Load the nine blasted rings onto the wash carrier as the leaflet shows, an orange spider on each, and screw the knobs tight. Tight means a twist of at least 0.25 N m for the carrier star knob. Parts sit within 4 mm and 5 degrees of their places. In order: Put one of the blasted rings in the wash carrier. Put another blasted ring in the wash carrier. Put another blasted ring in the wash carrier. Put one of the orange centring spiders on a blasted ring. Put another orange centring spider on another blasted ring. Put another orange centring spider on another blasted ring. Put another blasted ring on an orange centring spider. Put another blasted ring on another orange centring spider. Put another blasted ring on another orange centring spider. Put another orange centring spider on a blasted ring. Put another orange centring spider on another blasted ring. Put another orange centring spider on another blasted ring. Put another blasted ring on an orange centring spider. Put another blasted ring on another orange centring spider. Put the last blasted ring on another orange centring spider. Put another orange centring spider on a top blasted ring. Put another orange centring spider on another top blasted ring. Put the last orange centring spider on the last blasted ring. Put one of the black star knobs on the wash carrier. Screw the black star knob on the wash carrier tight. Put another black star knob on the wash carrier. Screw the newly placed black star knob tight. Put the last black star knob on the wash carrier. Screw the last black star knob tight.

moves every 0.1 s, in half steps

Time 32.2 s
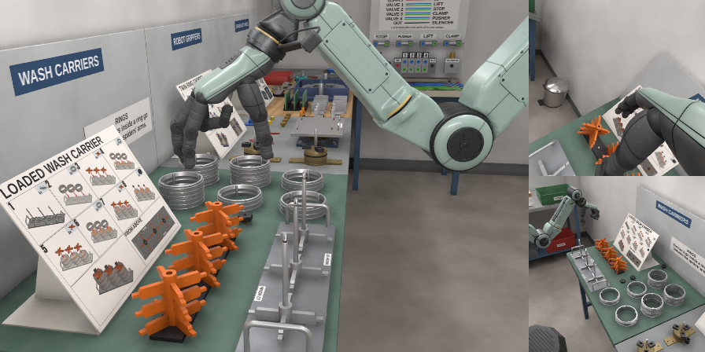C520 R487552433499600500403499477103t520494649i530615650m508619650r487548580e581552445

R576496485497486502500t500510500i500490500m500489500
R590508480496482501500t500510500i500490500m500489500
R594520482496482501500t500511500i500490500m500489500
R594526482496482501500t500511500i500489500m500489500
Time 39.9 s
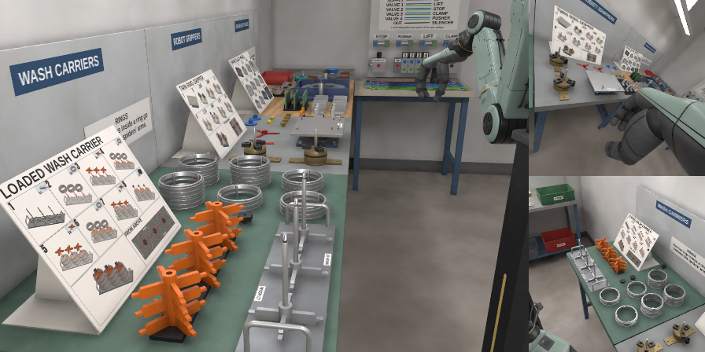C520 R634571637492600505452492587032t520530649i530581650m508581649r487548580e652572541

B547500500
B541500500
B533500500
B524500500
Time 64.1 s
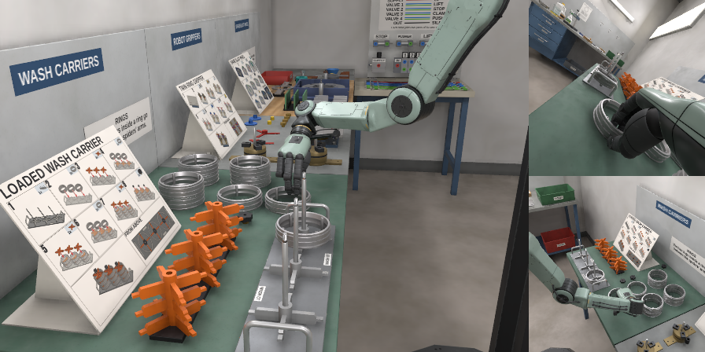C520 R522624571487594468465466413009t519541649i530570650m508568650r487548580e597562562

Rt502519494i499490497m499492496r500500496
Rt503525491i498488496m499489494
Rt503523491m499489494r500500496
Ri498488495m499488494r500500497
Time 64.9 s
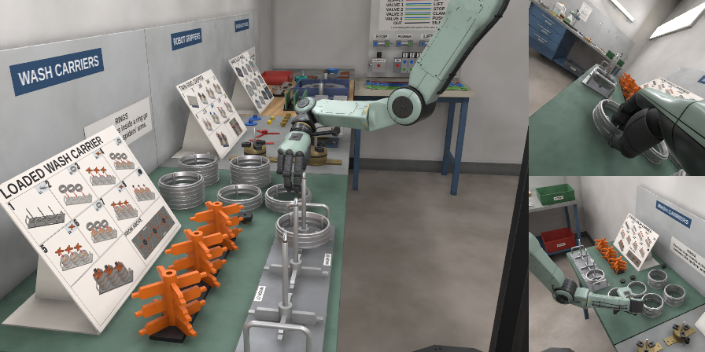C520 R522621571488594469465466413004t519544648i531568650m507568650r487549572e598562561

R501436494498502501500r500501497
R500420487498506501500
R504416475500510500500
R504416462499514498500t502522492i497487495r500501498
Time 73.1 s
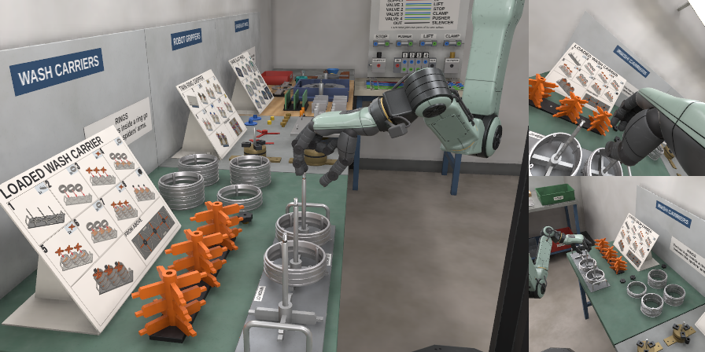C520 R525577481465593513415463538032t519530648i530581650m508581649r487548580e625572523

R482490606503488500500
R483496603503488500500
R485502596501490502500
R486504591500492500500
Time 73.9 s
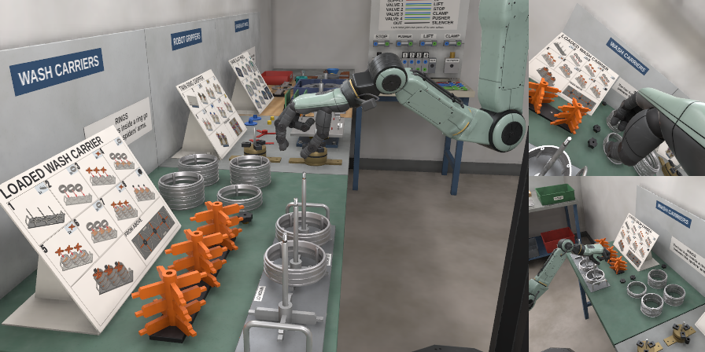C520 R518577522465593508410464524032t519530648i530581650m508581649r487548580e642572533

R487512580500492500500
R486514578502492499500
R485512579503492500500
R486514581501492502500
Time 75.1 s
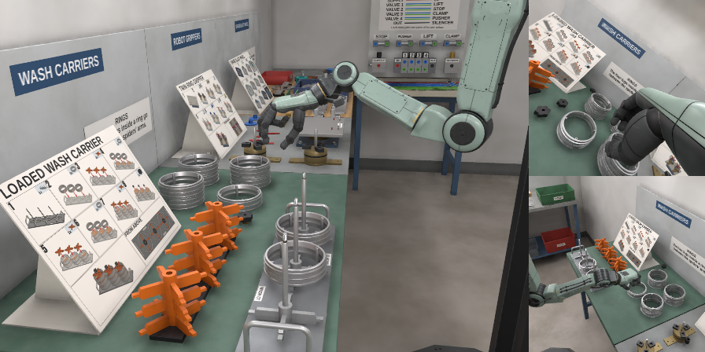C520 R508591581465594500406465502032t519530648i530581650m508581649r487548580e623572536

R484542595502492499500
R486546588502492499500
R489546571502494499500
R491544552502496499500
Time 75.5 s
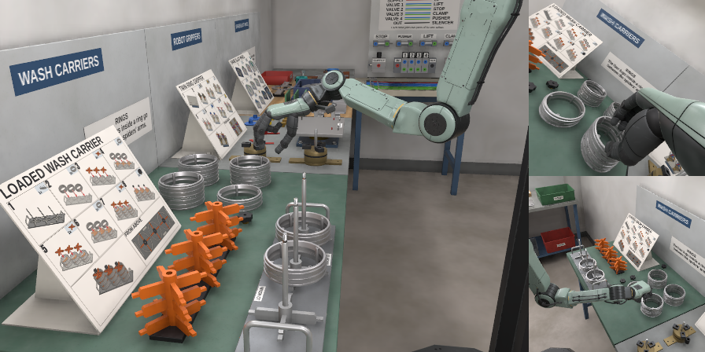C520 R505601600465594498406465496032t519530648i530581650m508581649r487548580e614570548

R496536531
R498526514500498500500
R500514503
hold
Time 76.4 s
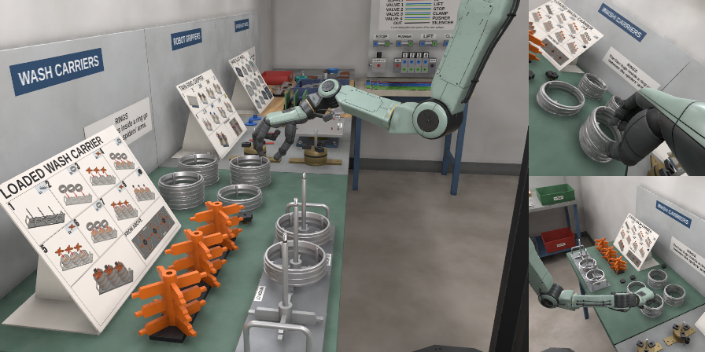C520 R505607605466594498406466494032t519530648i530581650m508581649r487548580e612569551

R501524502t500504500i500496500m501496500
R501528502
R500526500i500496500m500496500
R500520500t500503500i500496500m500496500
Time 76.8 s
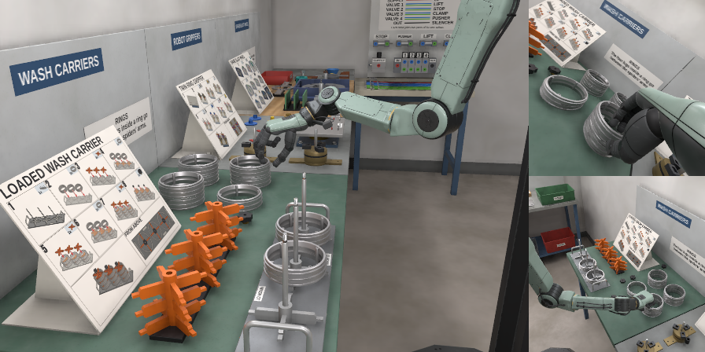C520 R505613605466594497406466494024t520534648i530577650m508577650r487548580e612569551

R500514500i500496500m500496500
R500506500t500503500i500495500m500496500
Rt500503500i500495500m500496500
Ri500495500m500496500
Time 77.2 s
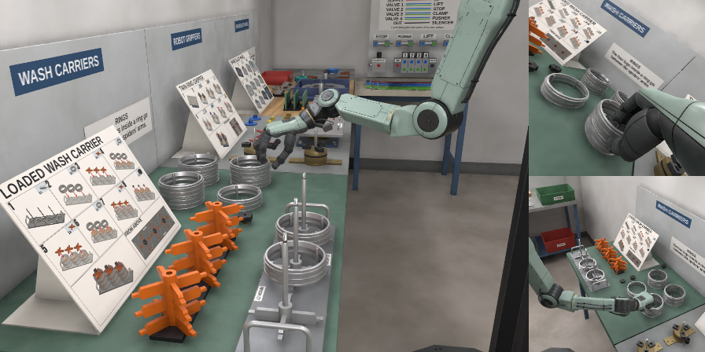C520 R505615605466594498406466494015t520538648i530571650m508572650r487548580e612569551

Rt500503500i500495500m500495500
Rt500503500i500495500m500495500
Rt500503501i500501500m500501500
Rt500503501i500502500
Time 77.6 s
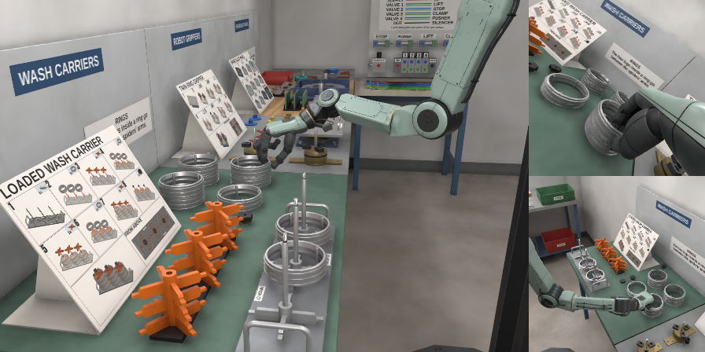C520 R505615605466594498406466494010t520540649i531569650m508569650r487548580e612569551

Rt500504499i500496499m500497499
Rt501513495i499490497m499491497r500500497
Rt502521491i498486495m499487494r500500496
Rt502523491m499488494
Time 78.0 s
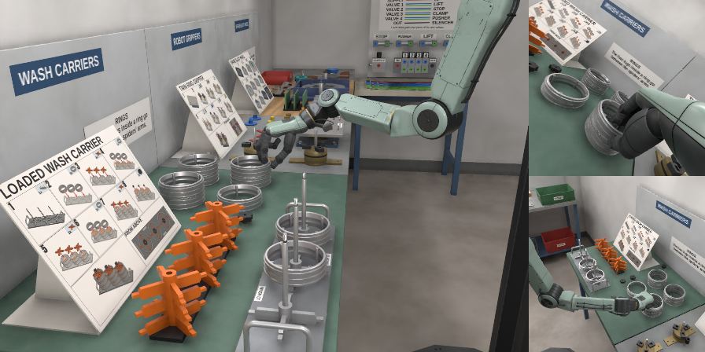C520 R505615605466594498406466494005t520543648i531566650m508567649r487548577e612569551

R500494500i497487496m499488495r500500496
R500484500i497487495
R500470500t501518494m498487494r500500497
R500454497r500501497
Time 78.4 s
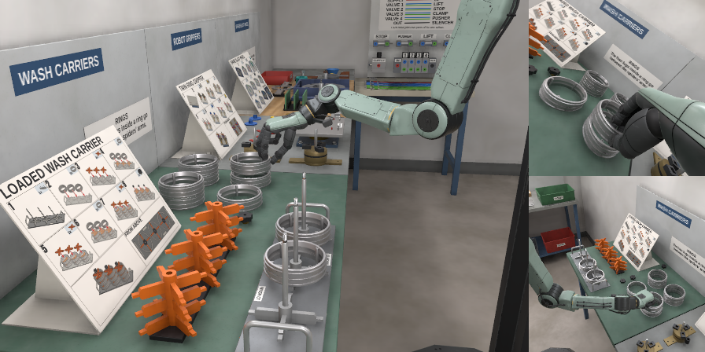C520 R505610605466594498406466494003t520545647i531566650m508567650r487548573e612569551

R503442480500502500500
R504438459t502519493r500501497
R507444432501504502500
R509450413r500501497
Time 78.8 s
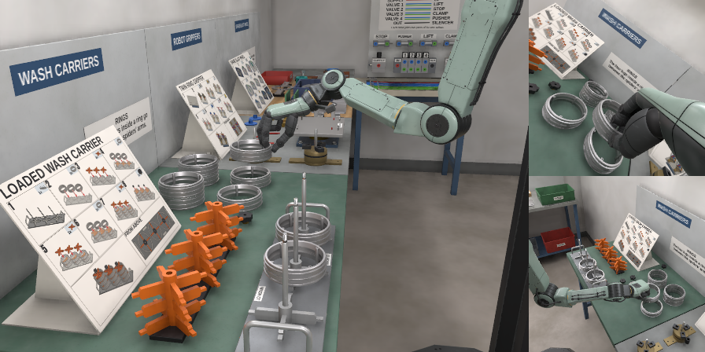C520 R506598594466594499406466496003t520544647i531566650m507567650r487549570e615570545

R509456403498504501500
R511462402498506501500
R511466399498506501500i497487495r500502499
R511468399498504501500
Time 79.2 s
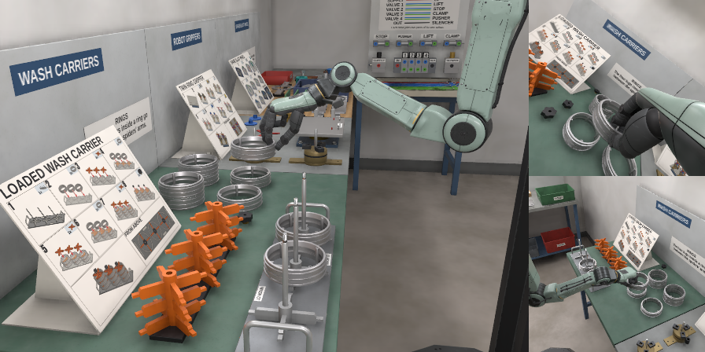C520 R508590572467594501406467501003t520545647i531566650m507567650r487551567e625573534

R510470397498504501500
R510474397498504501500
R512476396500504503500
R513476398500504503500
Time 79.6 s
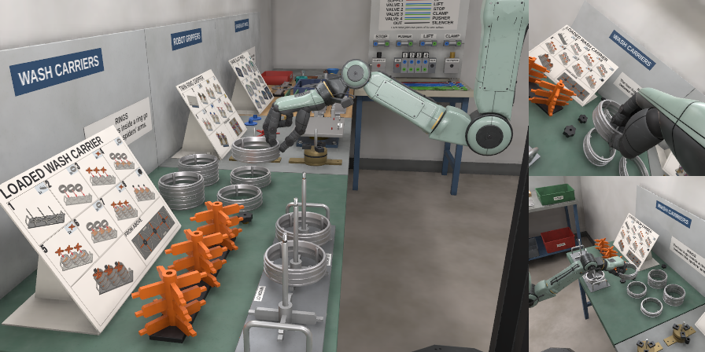C520 R511584549466594502406466505003t520545647i530566650m507567650r487552567e634573529

R511476402498504501500
R509478406498504501500
R510482407498504501500t501518493m500487492
R510482407498504501500
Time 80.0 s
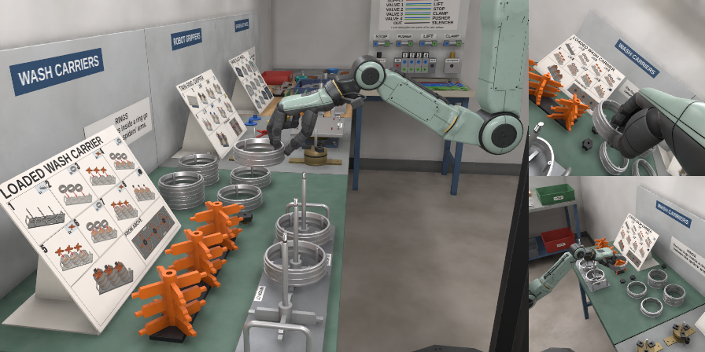C520 R513580528466594504406466508003t520544647i530566650m508567650r487552567e639573530

R509482408
R510482410500502500500
R510484410500504500500
R510486407498504501500
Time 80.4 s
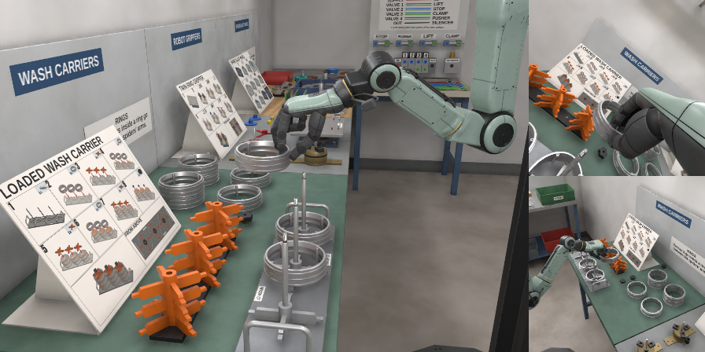C520 R515576507466594505407466511003t520544647i530566650m508566649r487552567e636573532

R511486404497504500500
R510486400499504498500
R510486397500504500500
R510486394500504500500
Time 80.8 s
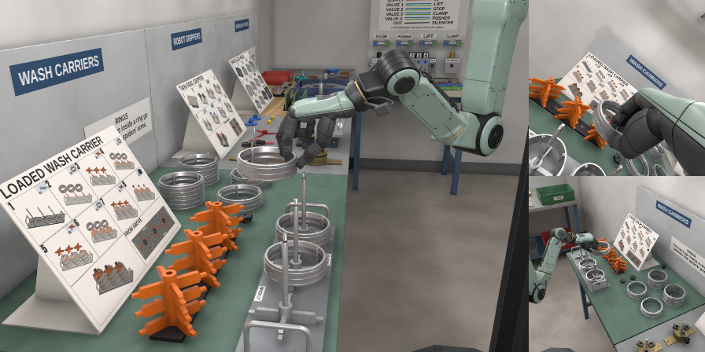C520 R517574485466594506407465515003t520544647i530566650m508566649r487552567e627573527

R510486394499504498500
R510488394499504498500
R510490394498506501500t500518494i498486494m499488493
R512492396498506501500
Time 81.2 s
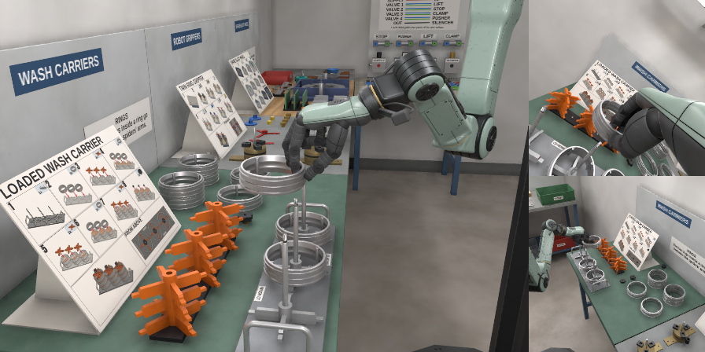C520 R519571462466594507408465520003t520544647i531565650m508566649r487552567e617571515

R513494395500504500500
R512496393500504500500
R512496396499504498500
R511500404499504498500
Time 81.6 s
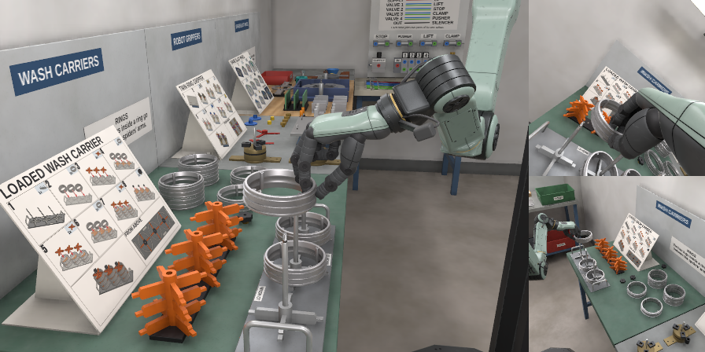C520 R522571438467594509409466523003t519543648i532564650m508566649r487552567e611566498

R509506413498504501500
R508512431498502501500
R505514451t502519494i496489495m499487493
R504514472500500500500
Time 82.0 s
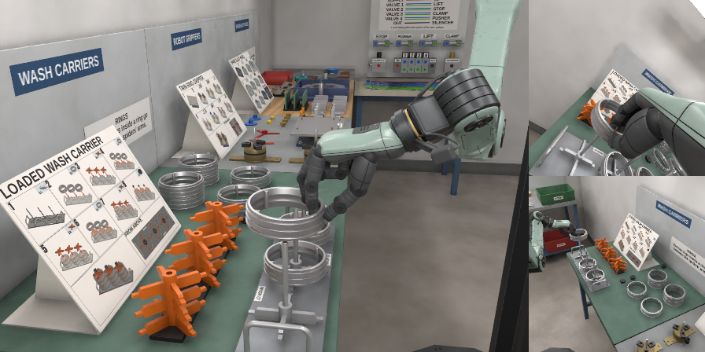C520 R523574424467594510409466525003t519543648i530564650m509566649r487552567e608561487

R502512486
R502508496498500501500
hold
hold
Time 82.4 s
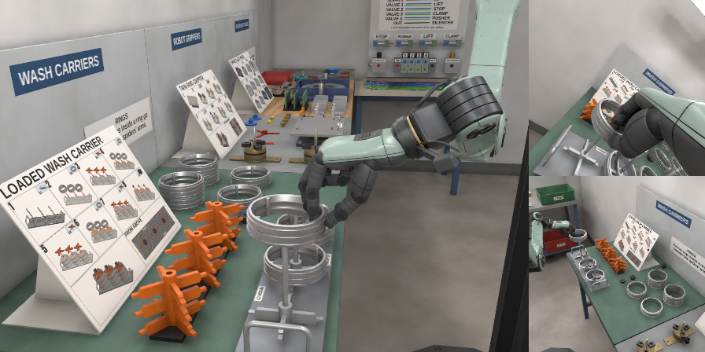C520 R523576423467594509410466526003t519543648i530564650m509566649r487552567e608560487

Rt504519493i498488495
hold
hold
R497510500500504500500
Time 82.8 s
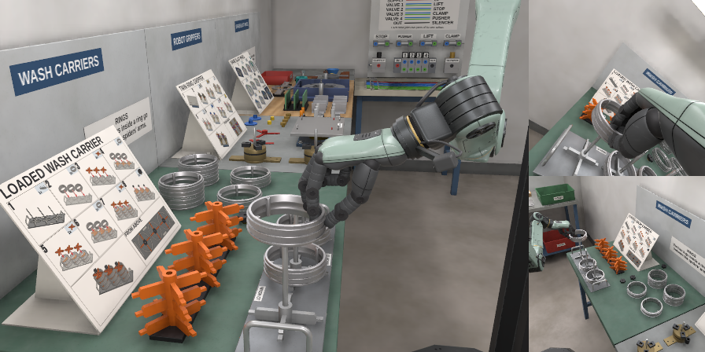C520 R523576423467594509410466526003t519543648i530564650m509566649r487552567e608560487

R497524500499508498500
R496546498499510496500
R496566498499508496500
R497582500
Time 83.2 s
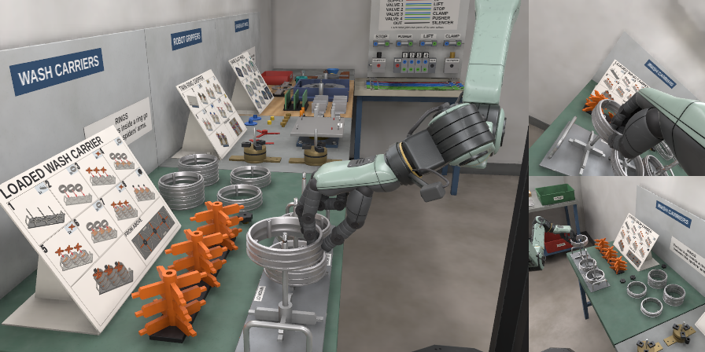C520 R522588423471595511410469532003t519543648i530565650m509566649r487552567e607560486

R498590501500502500500
R501586502
R503578500
R503566500
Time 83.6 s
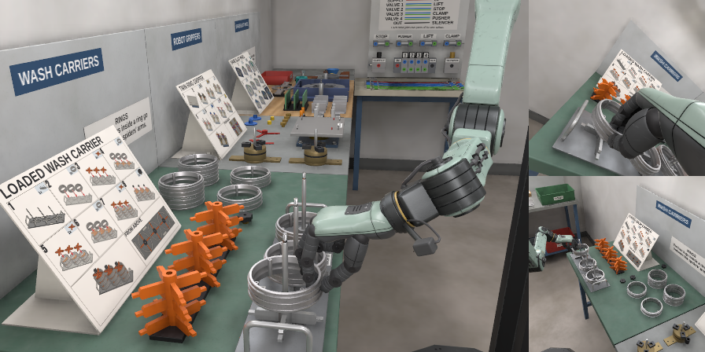C520 R522607423471595511411469533003t519543648i530565650m509566649r487552567e608560487

R501552502
R500538500
R500528500
R500518500
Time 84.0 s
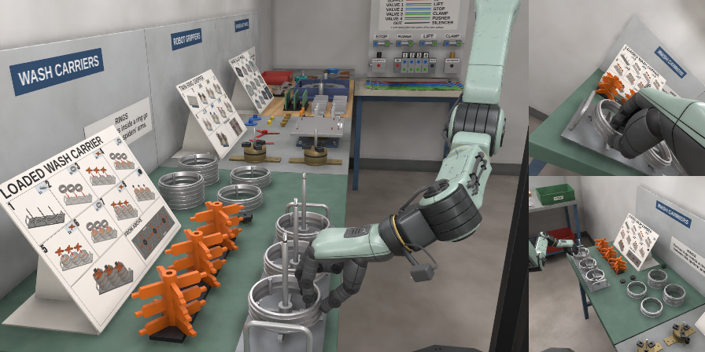C520 R522616423471595511411469532003t519543648i530565650m509566649r487552567e608560486

R501512502
R501508502
R500504500
Rt504518494m497487493
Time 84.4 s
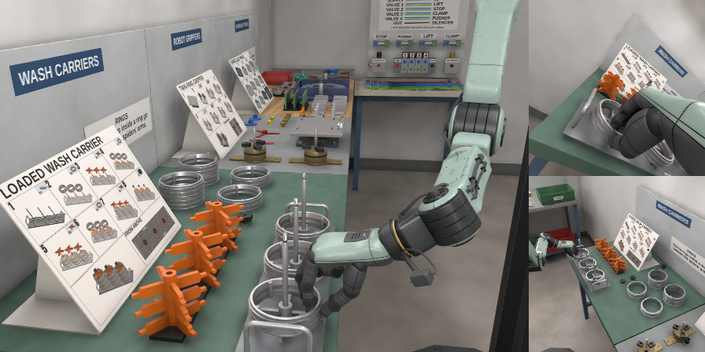C520 R522617423471595511411469533002t519543648i530565650m509566649r487552567e608560486

R500502500
hold
hold
R501502502500500500500t503514496i499491496m500490495
R501500502t501505499i500497499m500496498
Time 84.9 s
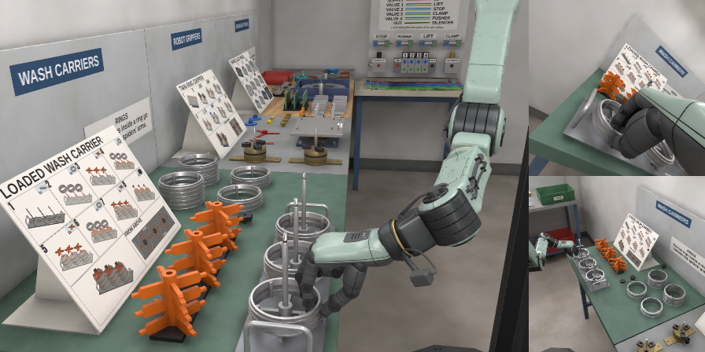C520 R522617423471595511410469532003t519543648i530565650m507566649r487552567e608560486

Rt500499500i500501500m500501500
hold
Rt500499500i499501500m500501500
hold
Rt500497500i500502500m500502500
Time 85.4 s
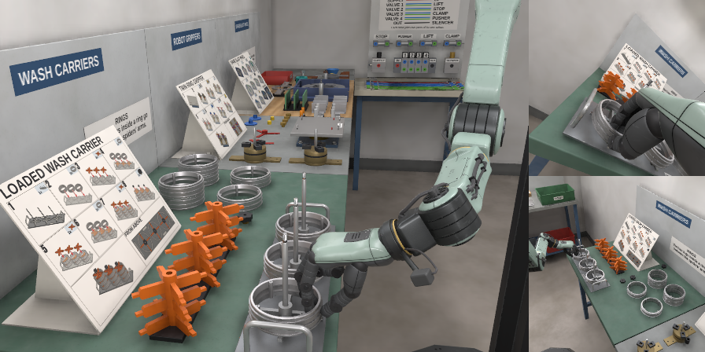C520 R522617423471595511411469532007t519541648i529567650m507568650r487552567e608560486

Rt501493500i500509500m500508500r500498503
Rt501490500i501511499m501511499r500497507
R500490500t501493501i501508500m501507500r500497508
R500476500t500498500r500498507
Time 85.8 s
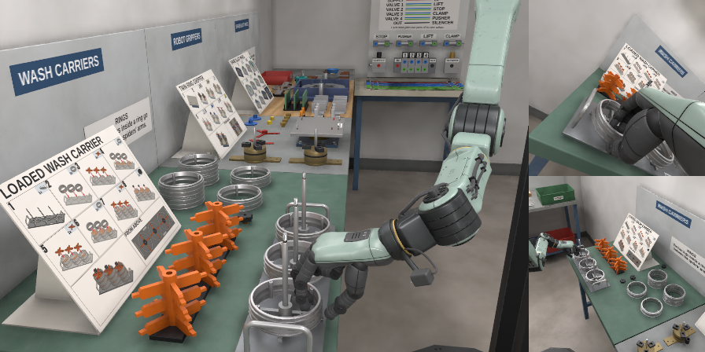C520 R522617423471595511411469532026t519532648i530577649m508578649r487549573e608560487

R500452500t500502500r500500506
R500424500t500503500r500500504
R500408500
R500404500
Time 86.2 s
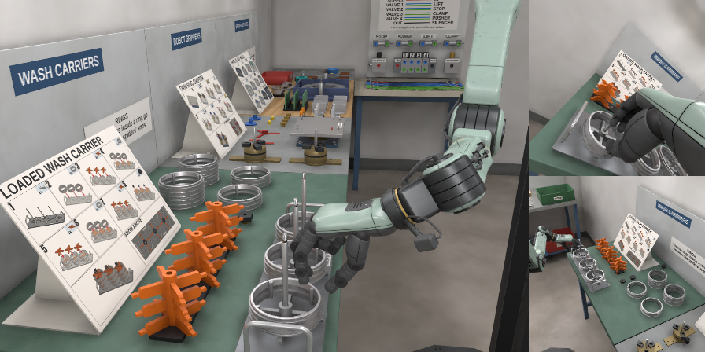C520 R522602423471595510411469532024t520534649i531578650m508578650r487548579e608561487

R500414500
R499428498
R499450498
R500468500
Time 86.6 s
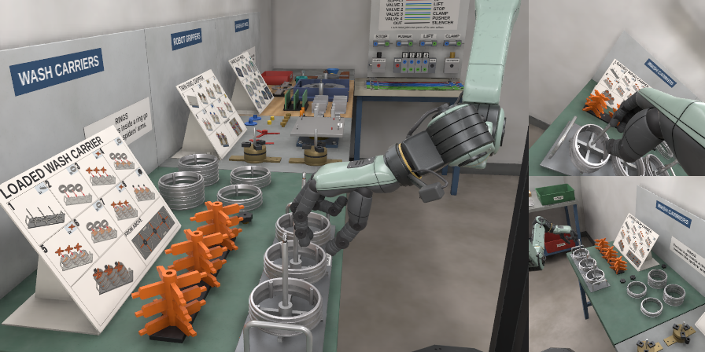C520 R522586423471595511410469532024t520535649i531578650m508578650r487548579e607559485

R500482500
hold
hold
hold
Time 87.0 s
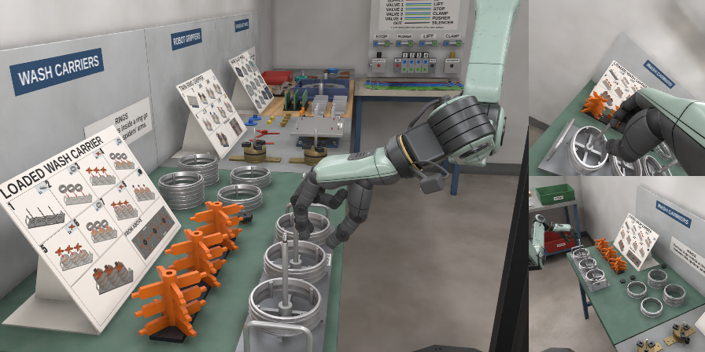C520 R522583423471595511411469532024t520535649i531578650m508578650r487548579e607559485

Rt500498501i500503501m500499499
Rt499487502i498516503m499488490
Rt500471502i497532502m499475469
Rt500460499i493537499m500476451
Rt501468498i494530496m501489455
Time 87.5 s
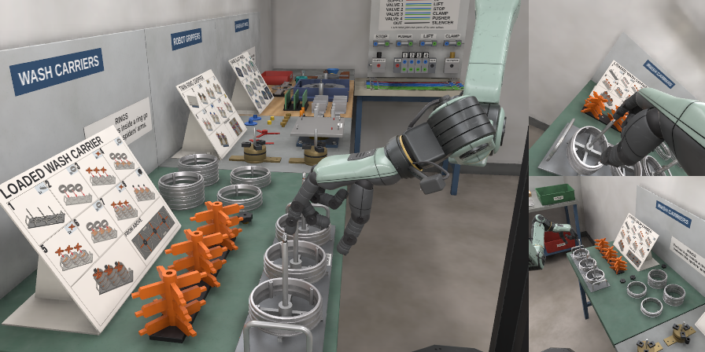C520 R522583423471595511411469532054t519508651i527609653m507553618r487548579e607559485

Rt501479497i493516496m501499477
Rt500491498m500500493
Ri497502499m500500495
Rt499500500i499500500
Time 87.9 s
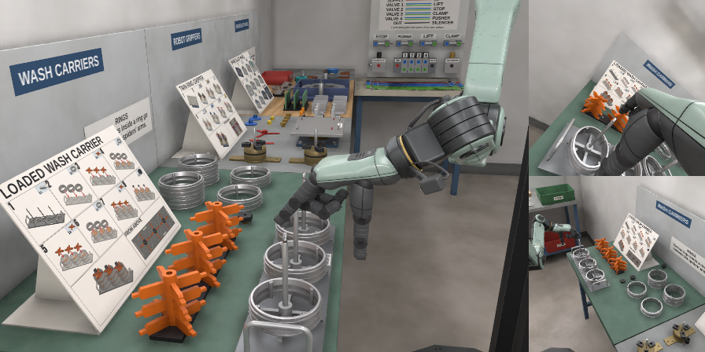C520 R522583423471595511411469532082t520487648i520624649m508551593r487548579e607559485

R497494502t500504501i499496501m500501497
R491484502499500498500t500507501i499493501
R471476504493498498500t500510501i500490501
R443474508489496496500t500510500i500490500
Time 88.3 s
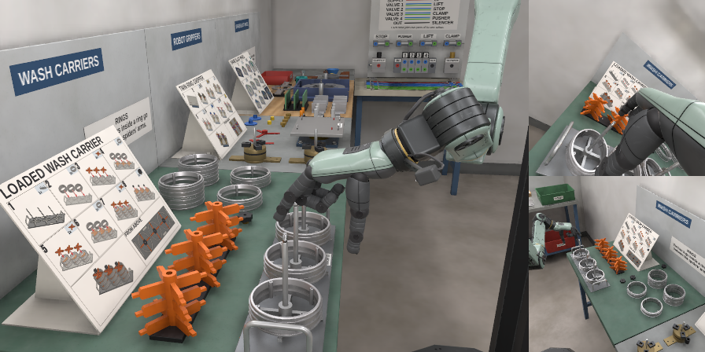C520 R520580423472596509410471532071t520494649i519617650m508552590r487548579e605558485

R420482510485496494500t500511500i500490500
R407492513481496492500t500511500i500490500
R401504515481494492500t500511500i500490500
R400508513480494493500t500511500i500490500
